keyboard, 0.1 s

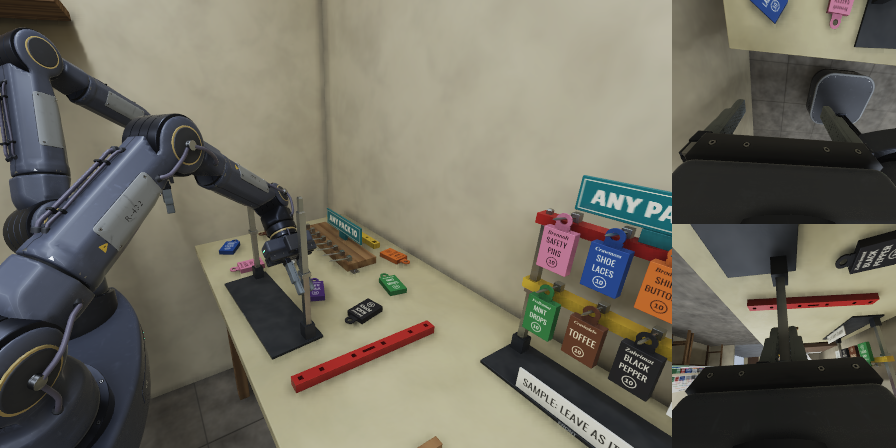R -77 421 660, 38 72 -58, 84 -1 54, 14. L -516 336 1006, 0 100 0, 49 0 -87, 110. Base. Camera 559, -1 38 92, 100 2 0

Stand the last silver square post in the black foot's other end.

R> f3 x14
